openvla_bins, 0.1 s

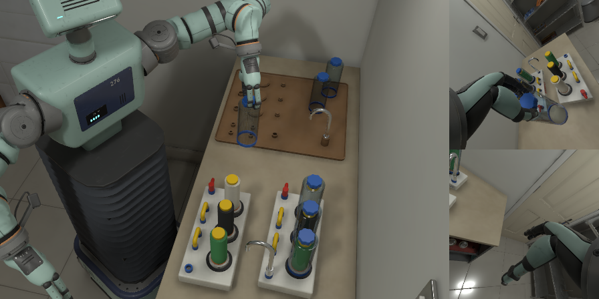R -322 259 817, 0 67 74, 74 50 -45, 81, tips 13 -10 103, 18 89 104, 3 90 105. L 62 -127 1120, 0 66 75, -29 -72 64, 33, tips 13 -16 104, 18 -60 105, 3 -62 105. Base. Camera 1906, 0 -67 -74

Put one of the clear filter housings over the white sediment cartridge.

128 128 128 128 128 128 255 128 128 128 128 128 128 128 128 128 122 141 116 128 132 132 57 128 128 128 128 128 128 128 128 128 128 128 128
